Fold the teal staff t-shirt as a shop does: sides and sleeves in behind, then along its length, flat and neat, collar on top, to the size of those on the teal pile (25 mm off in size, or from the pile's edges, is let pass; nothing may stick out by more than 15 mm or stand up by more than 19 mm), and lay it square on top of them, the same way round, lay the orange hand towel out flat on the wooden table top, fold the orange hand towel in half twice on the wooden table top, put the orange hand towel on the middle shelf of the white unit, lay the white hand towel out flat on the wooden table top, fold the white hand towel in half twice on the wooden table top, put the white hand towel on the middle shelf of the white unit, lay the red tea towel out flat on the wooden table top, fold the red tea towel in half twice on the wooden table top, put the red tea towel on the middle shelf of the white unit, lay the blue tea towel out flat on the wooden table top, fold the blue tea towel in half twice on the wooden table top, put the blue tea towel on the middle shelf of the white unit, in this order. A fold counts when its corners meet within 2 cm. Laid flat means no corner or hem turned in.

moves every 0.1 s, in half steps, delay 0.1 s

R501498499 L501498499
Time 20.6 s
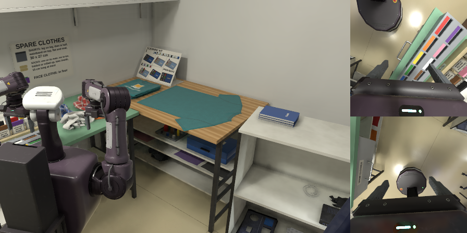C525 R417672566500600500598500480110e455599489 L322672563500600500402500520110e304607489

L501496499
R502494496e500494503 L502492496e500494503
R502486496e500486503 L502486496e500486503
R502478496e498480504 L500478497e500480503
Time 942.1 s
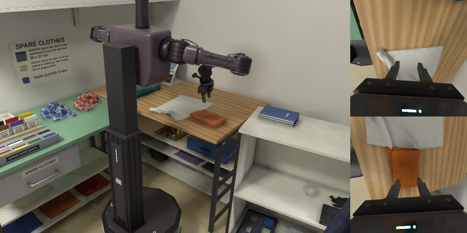C525 R559675678514593533560466572044e586594592 L476672742531595510561472574049e383585727

hold
hold
R500500497
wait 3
R488508516499500501497 L505508493500498503496e519496512
R474518540498500504500 L509520489498496507490
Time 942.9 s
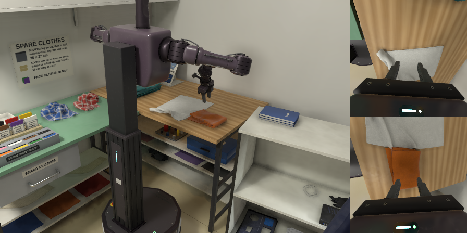C525 R558675679513594533560466572044e586595594 L476673742530595510561473574049e385585727

R461528561497500505500 L513532488494492511500
R453534574498498507488 L515542481491490514487
R449536575498498507500 L517542480492490515500
R450534571498498507494 L515540478494492514493
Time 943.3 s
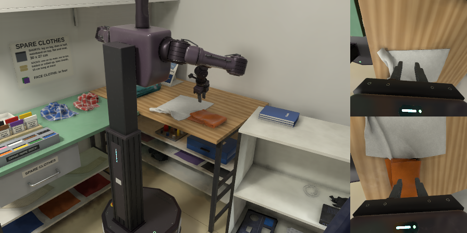C525 R549683695508595531561471574029e582601612 L480682739520598506558483580032e396588733

R454532565499500508500e466520576 L514538480494492514500
R458534561498500510494 L511538482492490515494
R464534556497498508500 L509538484491490514500
R466534552498498507494 L511536485491490514493
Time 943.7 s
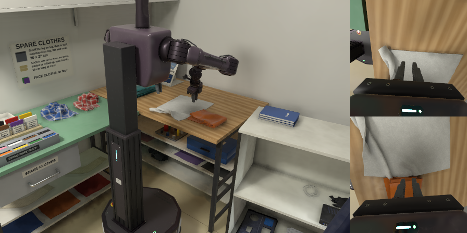C525 R540690708502596529562476574017e574606627 L482690736510599502554493584019e408592737

R472532544498498507500 L509534486492490515500
R475532535499498508497 L506534486494490514497
R480532529500500506500 L505534488494492511500
R485532522500500506500 L502532490494494511500
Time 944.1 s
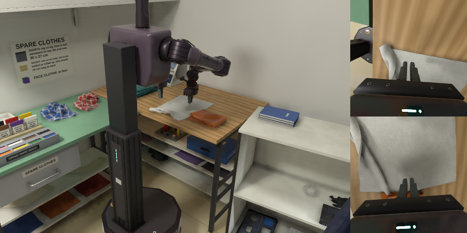C525 R534699719496596527563481576007e567610635 L484699733499600495548505588007e418597737

R488530519 L501532492495498507500
R489530518 L502532493497500503500
R489530515 L501530492497500503500
R492530512500500500493 L499528493497500503492
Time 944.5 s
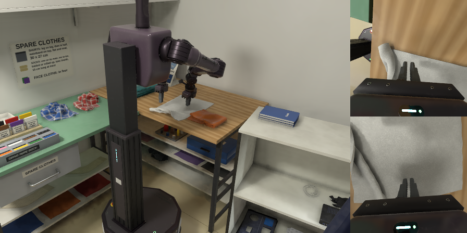C525 R531706723495596526563483576007e561613639 L484706732495600492546510588007e423600737

R495530510 L499528493496500501500
R495528507 L499526493496500501500e519510497
R497522503 L499520493e520506498
R497514500 L500514494499500501500
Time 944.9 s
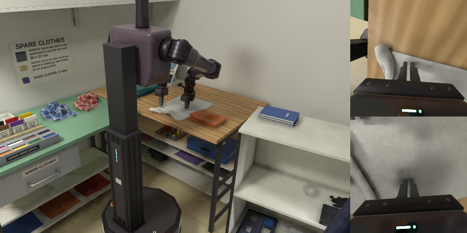C525 R530712725495596526563483576000e557615642 L484712731494599489546513588000e426603736

R500506497 L496506490
L493500483
L487498477499500501500
L486498472
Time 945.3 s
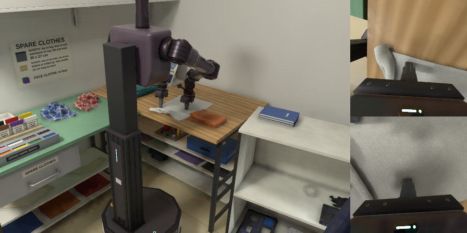C525 R530713725495596526563483576000e556616642 L483713728493599487546514588000e426603736

L486498469499500501500
L485498468
L485498468499500501500
L485500468
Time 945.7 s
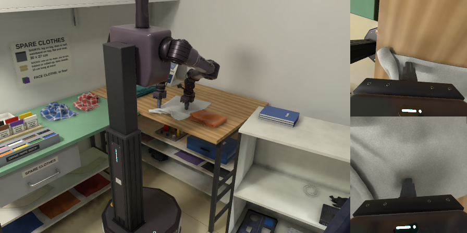C525 R530713725495596526563483576000e556616642 L480713722493599487546515587000e423604736

L485500468497500500500
L485498468
L485498468499500501500
L485500468
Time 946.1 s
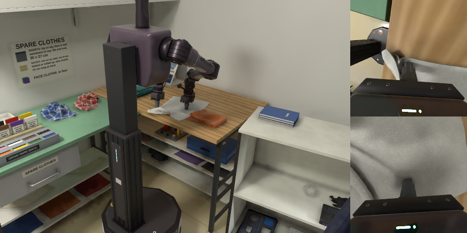C525 R530713725495596526563483576000e556616642 L476713715492599485546517587000e420605735

L485500468499500501500
L483498469
L483498469499500501500
L484498466497500503500
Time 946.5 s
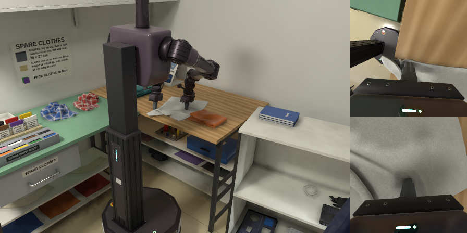C525 R530713725495596526563483576000e556616642 L473713709492598484546518587000e418606735

L484500466
L483500469
L483500469499500501500e496498501
L483500469
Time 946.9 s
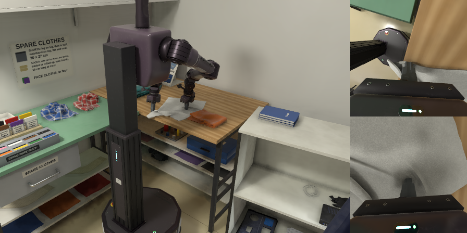C525 R530713725495596526563483576000e556616642 L470713703491598483545519587000e416606734

L487500474
L490500480499500501500
L495500488
hold
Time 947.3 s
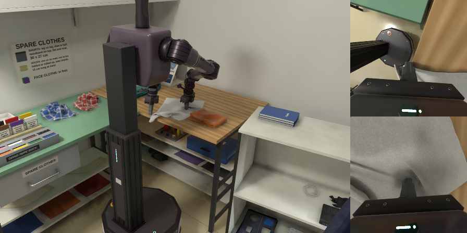C525 R530713725494596526563483576000e556616642 L467713698490598482545521587000e415606734

hold
hold
hold
hold
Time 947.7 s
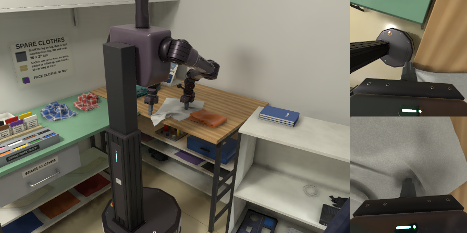C525 R530713725494596526563483576000e556616642 L467713698490598482545521587000e415606734

hold
hold
hold
hold
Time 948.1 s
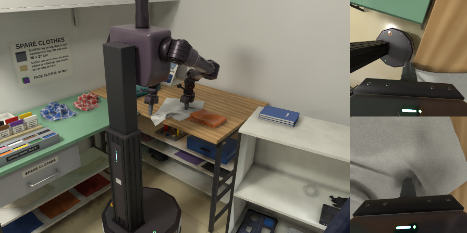C525 R530713725494596526563483576000e556616642 L467713698490598482545521587000e415606734

hold
R500488494499498499500 L499480501503500497500
R501472492497496500514 L499460508506498495514
R501454489496492501508 L503440516512498492508
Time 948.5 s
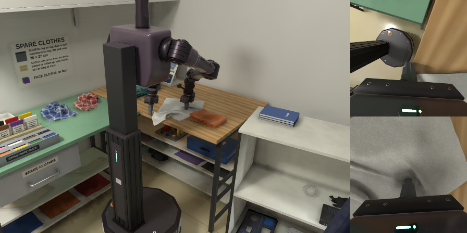C525 R530711725494597525562484577000e557615642 L467709699492598484545518587000e413604734

R502444485493488501509e517464507 L506428519515498490509
R505442485493488501500 L511426522515496490500
R509444486493488501513 L515434526513496491500
R512446487493486501500 L521444530512494492507
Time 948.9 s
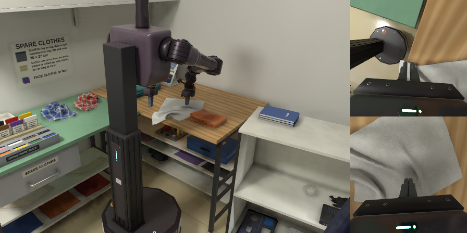C525 R530700723492598521556487582013e562607642 L469695704500600493544506590006e406597735

R516450485493484501504 L528452531509492492509
R522452486492480499500 L534456532503488495500
R529454485493478498506 L539460535499484496506e515478508
R538454485493478498500 L546464540499484496500
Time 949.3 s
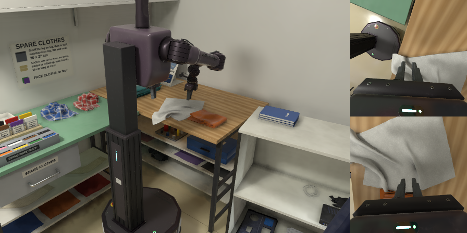C525 R536688720490599513542492591023e565601643 L477684713506600498535500594023e406592736

R545458484490478498505 L554466543499484496504
R551460485490478498500 L560470546499484496500
R552462486492478499500e502450509 L561476548499484496503
R546470486494482500500e502448514 L553484539500488497500
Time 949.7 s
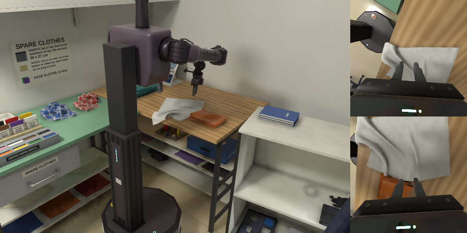C525 R545680717489599506528497596028e566592643 L488678722509600498525500597030e413591738

R536478489496488498500e497462511 L540490526500492497500
R519488491e495482510 L522494513
R503494495500498500503
hold
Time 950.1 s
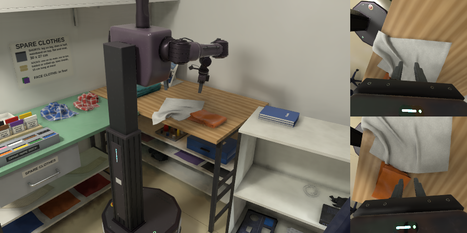C525 R551676716489599502520500598028e567586644 L495677728510599498520500598030e417590738

hold
hold
R500500497
hold
hold
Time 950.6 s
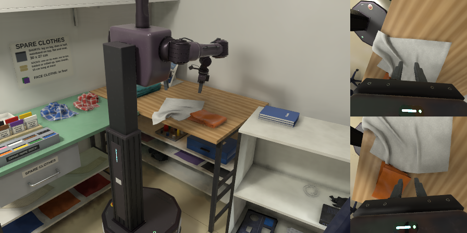C525 R551677716489599502520500598031e567586644 L495677727510599498520500598030e417590738

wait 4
R500498494
hold
hold
hold
B502501500
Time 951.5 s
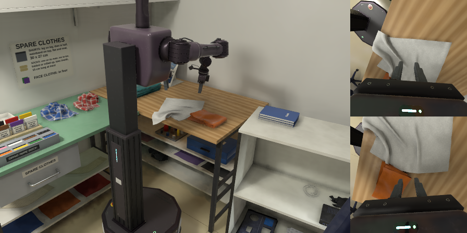C525 R551676716489599502520500598031e567586644 L495677727510599498520500598030e417590738

B509506500
B519512500
B528518499
B534522499
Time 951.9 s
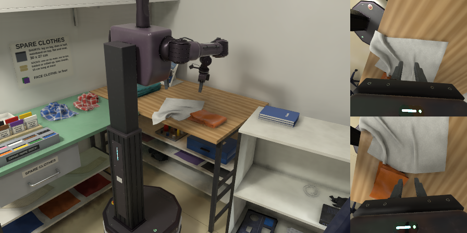C525 R553676723489599503520499598031e568587653 L496676735510599498520500598030e418590747

B538524500
B540524500
B538523499
B533521499
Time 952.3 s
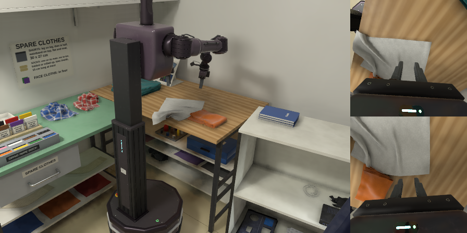C525 R555677745489599502520500598031e571586672 L499677756510599498520500598030e421590767

B526517500
B517511500
B508505500
hold
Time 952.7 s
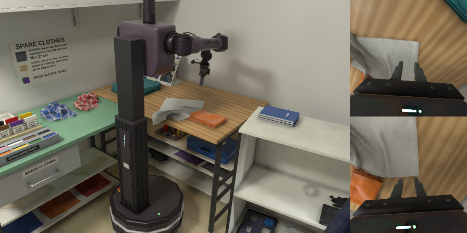C525 R556677755489599502520500598031e573586681 L500677766510599497521500598030e422590777

hold
hold
hold
hold
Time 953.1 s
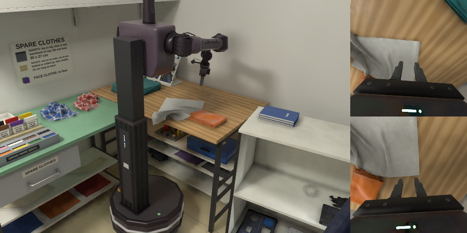C525 R557676753489599503520500598031e572586681 L500676765510599498521500598030e422590777

hold
hold
hold
hold
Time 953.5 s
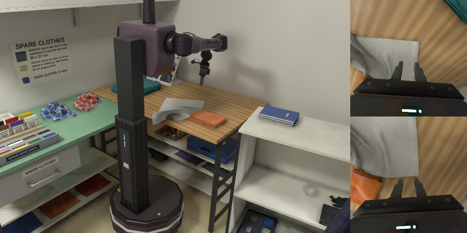C525 R556676754489599502520500598031e572586682 L500677765510599498521500598030e422590777

hold
R500506497e494508505 L500506497e506508500
R500520497e494522505 L500520497e506522500
R499534496e494536505 L500534497e506534500
